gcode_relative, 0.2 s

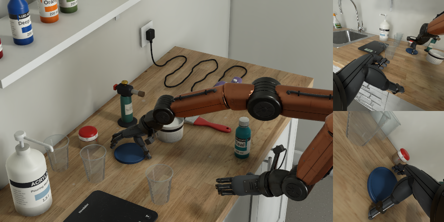R 672 -525 8, 8 0 -100, 77 -63 6, 81, tips 13 -26 94, 18 104 95, 3 105 96, -10 105 93. L 448 -208 98, -2 -82 -57, -100 2 1, 72, tips 13 3 105, 18 -82 105, 3 -81 105, -11 -82 102. Camera 918 878 1085, -21 -81 -54, -96 27 -2

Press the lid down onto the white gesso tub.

T1 G91 G1 X0.3 Y0.0 Z-0.9
T2 G91 G1 X0.0 Y0.0 Z0.0 A0.0 B0.0 C0.0 S73.0
